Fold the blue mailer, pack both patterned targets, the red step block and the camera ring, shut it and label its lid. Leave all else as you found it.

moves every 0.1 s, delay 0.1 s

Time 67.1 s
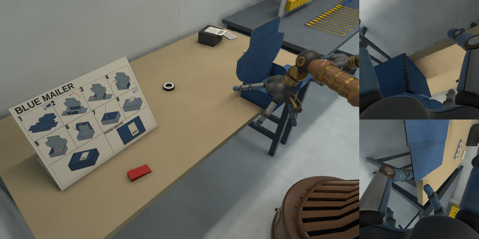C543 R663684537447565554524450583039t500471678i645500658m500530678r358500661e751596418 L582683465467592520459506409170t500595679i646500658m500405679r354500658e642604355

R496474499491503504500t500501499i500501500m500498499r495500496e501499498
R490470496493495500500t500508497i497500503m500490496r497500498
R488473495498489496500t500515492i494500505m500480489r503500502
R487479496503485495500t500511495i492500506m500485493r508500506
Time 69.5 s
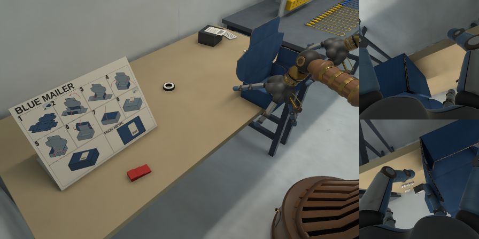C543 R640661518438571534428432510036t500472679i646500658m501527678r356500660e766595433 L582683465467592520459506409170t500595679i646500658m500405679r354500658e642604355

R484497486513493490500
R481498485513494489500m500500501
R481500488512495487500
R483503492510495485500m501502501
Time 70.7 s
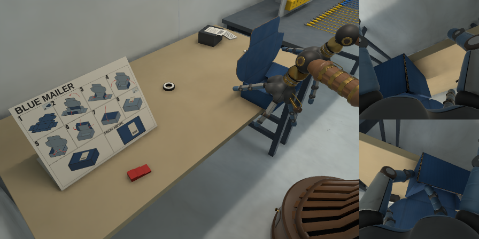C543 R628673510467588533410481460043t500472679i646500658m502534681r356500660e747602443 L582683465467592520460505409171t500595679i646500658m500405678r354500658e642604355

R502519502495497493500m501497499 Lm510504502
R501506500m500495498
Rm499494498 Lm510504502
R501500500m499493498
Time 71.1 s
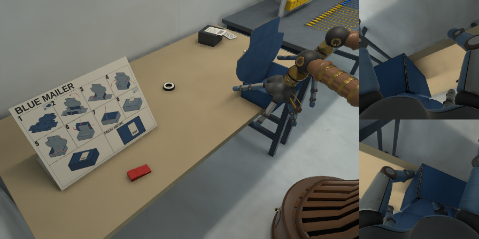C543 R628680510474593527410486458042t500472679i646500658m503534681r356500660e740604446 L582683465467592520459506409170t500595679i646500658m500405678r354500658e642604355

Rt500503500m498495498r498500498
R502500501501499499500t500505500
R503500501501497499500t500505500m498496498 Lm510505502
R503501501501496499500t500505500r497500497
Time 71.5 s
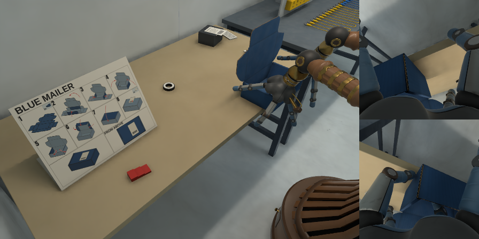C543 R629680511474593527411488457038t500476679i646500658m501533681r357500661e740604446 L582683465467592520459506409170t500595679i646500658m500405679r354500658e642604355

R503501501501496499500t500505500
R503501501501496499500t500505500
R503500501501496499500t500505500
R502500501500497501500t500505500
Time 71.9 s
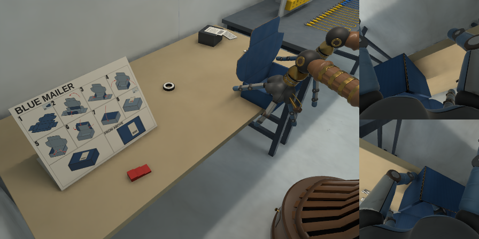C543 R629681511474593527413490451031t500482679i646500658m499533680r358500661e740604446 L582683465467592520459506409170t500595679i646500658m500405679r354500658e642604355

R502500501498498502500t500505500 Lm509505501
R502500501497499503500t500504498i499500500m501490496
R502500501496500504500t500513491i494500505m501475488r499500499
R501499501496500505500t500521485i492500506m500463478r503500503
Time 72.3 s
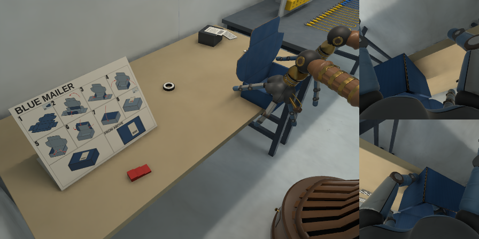C543 R630681512470593523415485449027t500486679i645500658m500532680r358500661e741604446 L582683465467592520459506409170t500595679i646500658m500405679r354500658e642604355

R501499501496499505500t500522484i492500506m500461475r507500505 Lm509504501
R501498500496499505500i492500506r508500506
R501497500496500504500i492500505m500465478r508500506
R500496499497500503500i492500505m501473482r508500505
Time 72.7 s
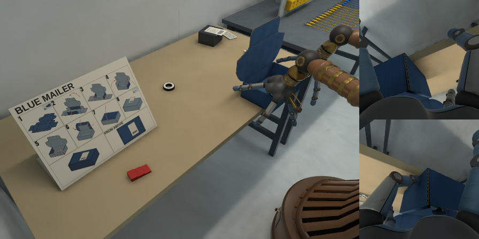C543 R631682512464592517417477450006t500491675i635500666m499516673r366500667e743603445 L582683465468592520459506409169t500595679i646500658m500406679r354500658e642604355

Rt500519488i492500505m500483490
R499497499t500519487i493500504
Ri493500504r506500503
Rt500520486i494500504m500480488r507500504
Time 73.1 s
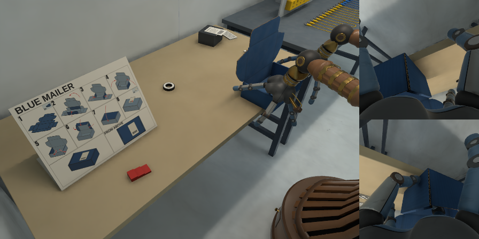C543 R631681512463592515417475450005t500491675i625500671m500516674r373500672e743603445 L582683465467592520459506409169t500595679i646500658m500406679r354500658e642604355

R497497499i495500503r507500504 L501507498492500503500m509503502
R493497501i494500503r505500502 L498503500490500505500
R488497503t500521485i494500503 L493499503488501508500
R483497505t500522485m499481488r502500501 L487499506488500508500m508502501
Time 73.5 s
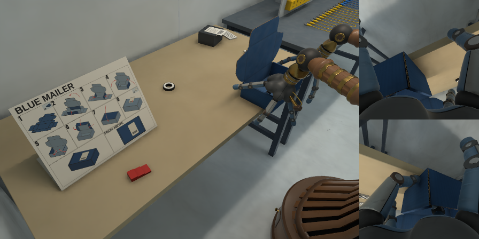C543 R629681513463592516417475450005t500491676i619500675m500516674r382500676e742603446 L581682466464592517459501409169t500595679i646500658m501406679r354500658e642604356

R479497507r503500501 L482500508489500506500
R475497509 L478503509m505499500
R472497510 L474506510m504497500
R471497510 L472507510m503495500
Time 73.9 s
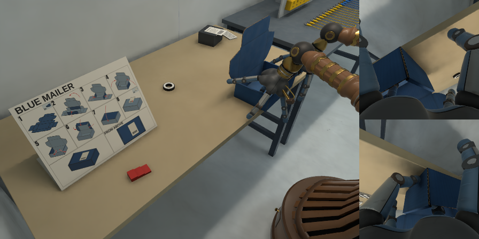C543 R620681517463591515417474450005t500492676i616500677m500516674r385500677e734605449 L573679470460591512458493409165t500595679i646500658m505411680r354500658e639605364

R472497510t500523484m498479487 L472507510m502494500
R472497511 L472507510m501493500
R474496510 L476507509m500492499
R484496505 L486506505495499503500m499492499
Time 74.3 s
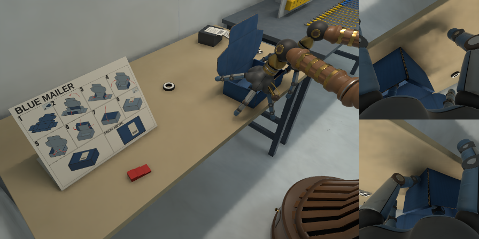C543 R608681523463592515417475450005t500492676i615500677m500517675r385500677e723605454 L561680475460591512458493410166t500595679i646500658m503410680r354500658e635605373

Lm500491499
R499497498 Lm501491499
Lm501491499
Rt501516489i498501501m499484491 Lm502491499
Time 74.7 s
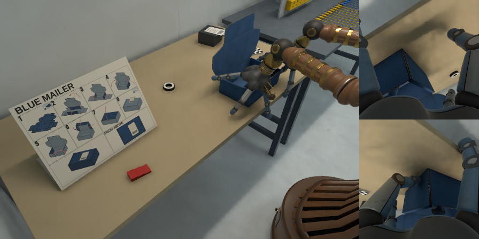C543 R606681523463592515417475450005t500493676i618499676m500517675r385500677e719605456 L559680476459591511458492410168t500595679i646500658m500407679r354500658e633605376

R498499498501500500500t500505497i499500500m500495498
R498500498501499499500t500499500i500499500m500501500
R498500497501499499500i500499500 Lm504494499
R498501497502499499500t500499499i500500501m500502500
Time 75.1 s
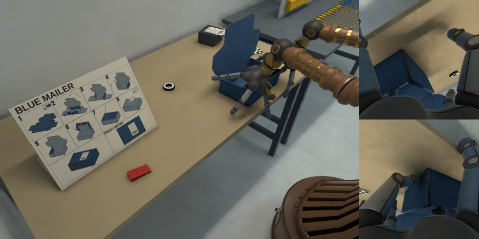C543 R606681523463592516417476449009t500489678i618499676m500518676r385500677e719605456 L558680476459591511458492409171t500595679i646500658m499404679r354500658e633605376

R499502497502499499500t500500499i499500500m500503500 Lm505494499
R499502497501499499500t500492499i506501497m500508501r493500497
R499502497501499499500t500484500i516501491m500510502r483500491 Lm505495500
R499500498t500482501i517501490m500508503r483500491
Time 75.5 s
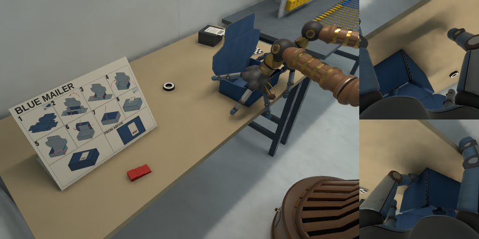C543 R605682523464592517418478447020t500484677i621499674m500523676r381500676e718605456 L558680476459591511459492409171t500595679i646500658m499404679r354500658e633605376

R500495499i516501489m500504502r484500490
R501490499499502500500t500492502i513500490m500500501r485500489 Lm505496499
R501477499499504500500t500499502i510500492r488500491
R501464500498506501500t500503501r492500493 Lm506496499
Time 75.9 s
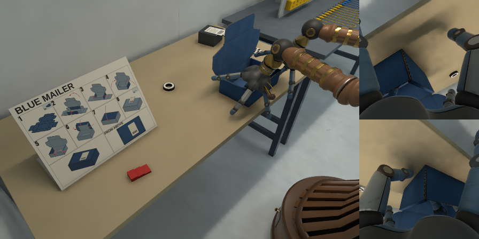C543 R605678522465592518417478449041t500468678i642500661m500528678r360500663e718605456 L558680476459591511458492409171t500595679i646500658m499404679r354500658e633605376

R502459502496508502500t500504500
R505462504494508502500m500500501r499500499 Lm506496500
R510477508490506504500i501500499r497500497 L501505499m506497500
R513494511488503507500r497500497
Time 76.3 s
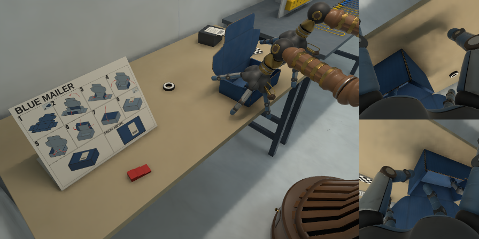C543 R606662523464592515413472460037t500472679i645500658m500528679r358500661e719605456 L558680476459591511459492409171t500595679i646500658m499404678r354500658e633605376

R510507509491501505500r495500496
R505514504496500502500
R501517501499500501500r495500496 Lm506497500
R501516499r497500497
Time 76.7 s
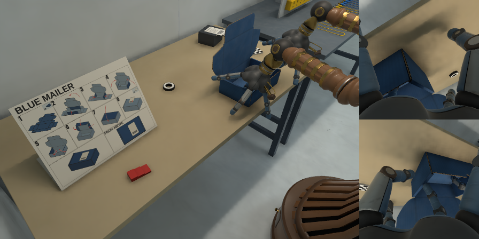C543 R609665526458591506414463465037t500472679i646500658m500528679r356500659e720605456 L558680476459591511459492409171t500595679i646500658m500405679r354500658e633605376

R503514500
Lm507498500
hold
Lm507499501
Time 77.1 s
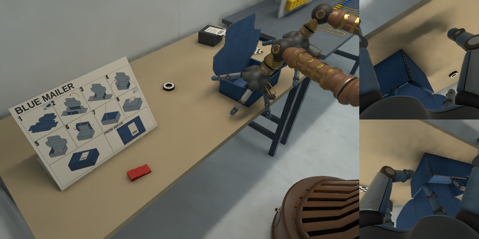C543 R609666526456590506415461465038t500472679i646500657m499529678r354500657e721605456 L558680476459590511459492409171t500595679i646500658m500404679r354500658e633605376

R501509500 L502501498
R503503499m502498502 L506485494m507499500
R504495498 L511467490
R504486497m503497501 L514452487m498502500
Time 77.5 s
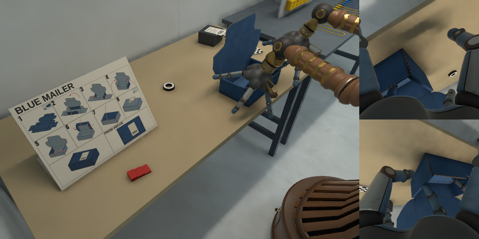C543 R610666526457590506415461465038t500472679i646500657m499530680r354500657e721605456 L560676475458591509459490409172t500595679i646500658m506403679r354500658e634605375

R507478497500502497500m502496500 L513447483499498499500m495502500
R514476502500507495500m500499499 L502454479503492494500m495502500
R520479509501512492500 L489467476507485489500m497501500
R523483515501516489500m499501499 L479481475510480486500
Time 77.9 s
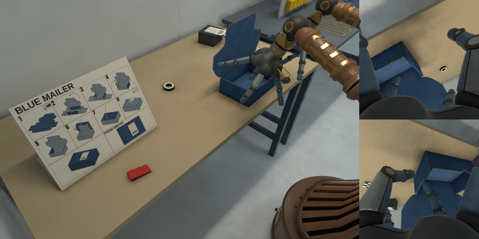C543 R615657526462592509410466471035t500472679i646500657m501526679r354500657e722605455 L563655467463592509466496406170t500595679i646500658m501405679r354500658e636605369

R523486517500517489500 L474491476511479484500
R521489516500515490500 L476495480510481485500
R517491513500512492500 L482496484508485489500
R510495506500507495500 L491497491504492494500
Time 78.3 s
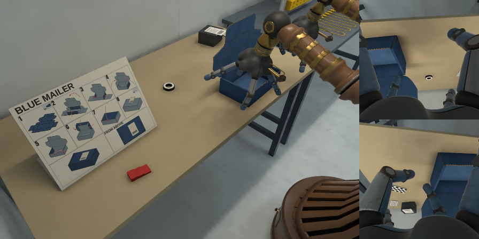C543 R624652533479596516402480493036t500472679i646500657m500527679r354500657e719605457 L553652458480597516496515401170t500595679i646500658m500405679r354500658e634605370

hold
R501499500 L501499499
hold
hold
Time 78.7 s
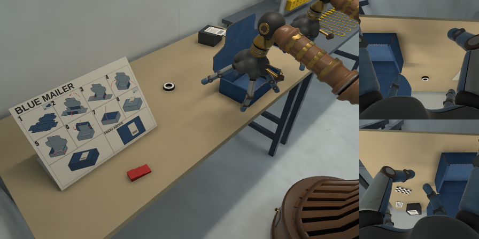C543 R626651535482597516402483497036t500472679i646500657m500527679r354500657e717605458 L552651457483597517501517402170t500595679i646500658m500405679r354500658e633605371

Lt500502500i494500505m500497500r506500505
Lt500508501i482500513m500492501r517500513
Lt500511500i471500518m500488500r527500517
Lt500511499i471500515m500489499r529500515
Lt500507499i481500509
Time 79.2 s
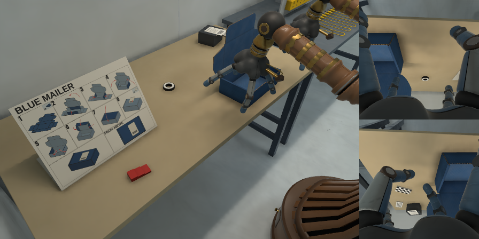C543 R626651535482597516402483497036t500472679i646500657m500527679r354500657e717605458 L552651457483597517501517401186t500603680i629500670m500397680r370500670e633605371

Li491500504m500497500
hold
hold
Rt500499501m500501501r501500501
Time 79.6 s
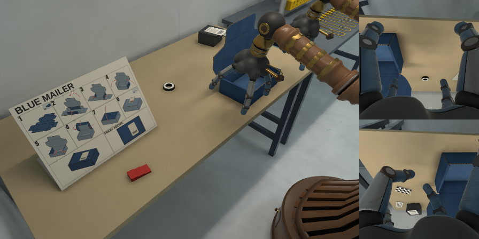C543 R626651535482597517402483497036t500472679i646500657m500527679r354500657e717605458 L552651457483597517500517401195t500610679i610500679m500390679r389500678e633605371

Rt500486505i494500505m500514504r506500505
Rt500462508i483500513m500541508r518500513
Rt500445505i471500518m500564503r529500518
Rt500445498i471500516m500566496r529500516
Rt500457493i480500510m500544492
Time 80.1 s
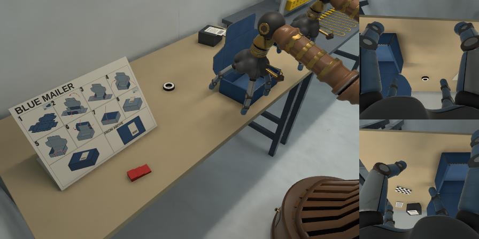C543 R626651535482597517402483497111t500434687i630500670m500565687r371500669e717605458 L552651457483597517500517401195t500610679i610500679m500390679r389500678e633605371

Rt500474493i491500504
Rt500487495i496500501
hold
Rt500499499r501500500
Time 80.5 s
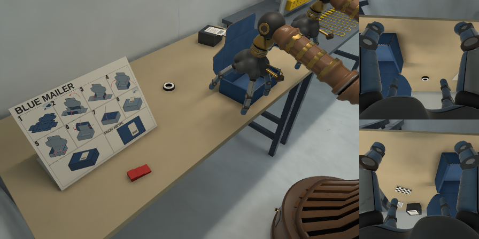C543 R626651535482597517402483497195t500390679i610500679m500609679r389500679e717605458 L552651457483597517500517401195t500610679i610500679m500390679r389500678e633605371

R501499503501500500500t500509500i497500500m500497500r504500500 L499499496t500496501i496500500m500503500r505500501
R501495519502501501500t500514501i492500500m500492500r510500500 L490495483t500491501i491500500m500509500r510500501
R499491536503503503500t500512500i488500500m500489500r512500500 L481490469499501500500t500489500i489500500m500511500r513500500
R497489543504504503500t500508500i489500500m500489500r511500500 L476487463499501499500t500491500i489500500m500511500r511500500
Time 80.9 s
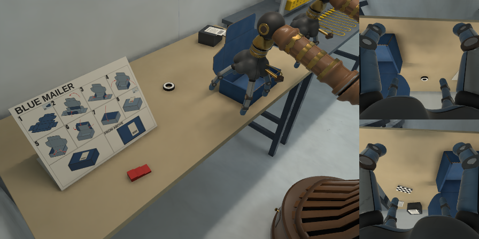C543 R626651538482597518402482497187t500398679i605500679m500605679r395500679e716605459 L550651454483597517500517401191t500605680i605500679m500394679r395500679e634605370

R496488545505504503500t500505500i489500500m500490500r511500500 L475487462t500493499i489500499m500511499r511500499
R493487546505504504500t500504500i489500500m500490500r511500500 L475487462499500499500t500495500i489500500m500511500r511500500
R492487545505504504500t500504500i489500500m500490500r511500500 L475488461498501499500t500494500i489500500m500511500r512500500
R491486544505504504500t500506500i489500500m500490500r511500500 L475487462498501499500t500493500i488500500m500512500r512500500
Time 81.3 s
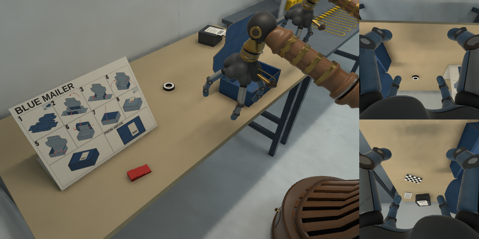C543 R623646559478594525403477502164t500407679i590500679m500591679r410500679e707603466 L539645437484598516499516401165t500594679i590500679m500410679r410500679e632605369

R490486544505504503500t500508500i489500500m500489500r512500500 L476487463t500492500i489500500m500511500r512500500
R488486544506504503500t500508500i489500500m500489500r512500500 L476487462498500499500t500492500i489500500m500511500r512500500
R487485544506504504500t500508500i488500500m500489500r512500500e474489520 L476488462t500491500i488500500m500512500r512500500
R486485543505504504500t500508500i488500500m500489500r512500500 L476487463499500499500t500491500i488500500m500512500r512500500
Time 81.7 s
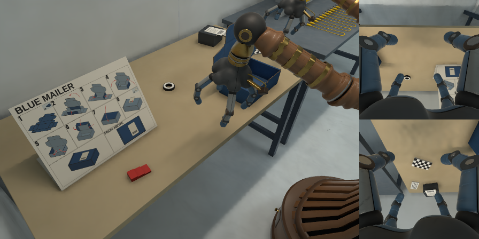C543 R618640579476591532404473505142t500416679i577500679m500578679r424500679e697599475 L527640421486598514498514401142t500585679i577500679m500423679r425500679e628605372

R486485542505504503500t500509500i488500500m500489500r512500500 L477487462498500499500t500491500i488500500m500512500r512500500
R486485543505504503500t500509500i488500500m500488500r512500500 L476487462498501499500t500491500i489500500m500511500r510500500
R486485543505504504500t500509500i488500500m500488500r512500500 L476487462t500490500i495500500m500505500r505500500
R486485543506504504500t500511500i488500500m500488500r512500500 L476487462498500500500t500489500i496500500m500505500r503500500
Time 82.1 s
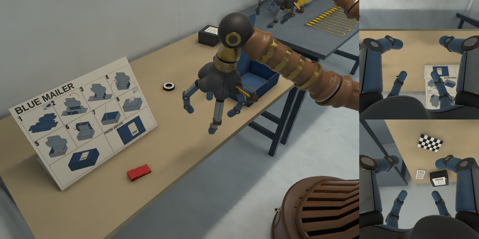C543 R612634599473588539406468509118t500427679i562500679m500565679r438500679e686593485 L516635404488598513497513401116t500573679i562500679m500438679r439500679e620604376

R486485542506504504500t500512500i487500500m500487500r513500500 L476487462498500499500t500488500
R486485542505504504500t500512500i487500500m500487500r512500500 L476487462498500499500t500497499i492500499m500508499r507500499
R486485543505504504500t500512500i487500500m500487500r513500500 L476487462498501500500t500490498i481500496m500518496r518500496e469491511
R487485541506503504500t500513500i487500500m500487500r513500500 L477487463498501500500t500497499i497500499m500502499r503500499
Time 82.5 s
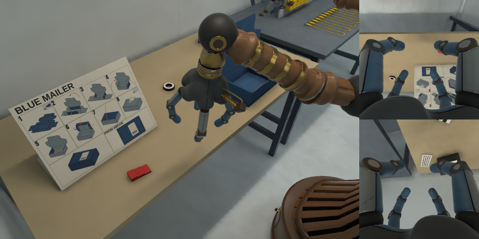C543 R605628618471584547408462512088t500441679i547500679m500549679r453500679e678585496 L505629387490599512497511401098t500560679i557500679m500443679r443500679e608601380

R488486539505503503500t500513500i487500500m500486500r513500500 L478487465t500498500i506500501m500494501r494500501e468487512
R489487537505504503500t500513499i487500499m500486499r513500499 L478487466498500500500t500502501e467484521
R489487535505504503500t500513499i487500499m500486499r513500499 L480489470498500499500e467483522
R494492523503502502500t500512500i487500500m500486500r513500500 L488493481e479488512
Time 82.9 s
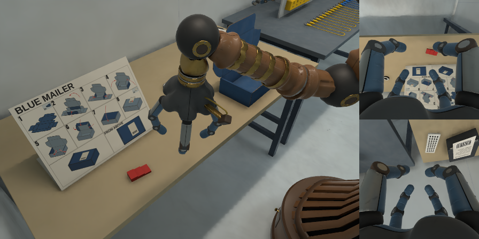C543 R599622637470579554411457514055t500458679i532500679m500533680r469500679e671575507 L494624371491599510495510401093t500557678i556500679m500444679r444500678e594595386

R498495508t500511500i493500500m500489500r505500500 L497496492e493495504
R501498499501500501500t500511500i494500499m500494499r506500499
Rt500512500i496500499m500496499r504500499 L503498500499500501500
Rt500503498i492500497m500492496r508500497
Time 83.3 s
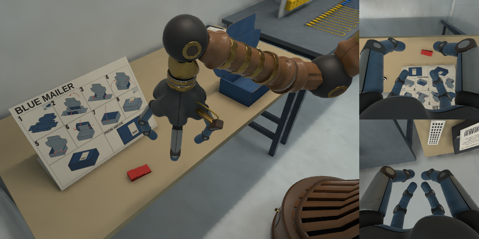C543 R597620643470577556412455514027t500473679i520500679m500520679r479500679e669571511 L491622366492599509496509401095t500558679i557500679m500443679r443500679e589592388

Rt500501500i499500500m500499500r501500500
Rt500502500
Rt500509497i490500495m500491495r510500495 L501499501
Rt500500501i501500501m500501501r499500501
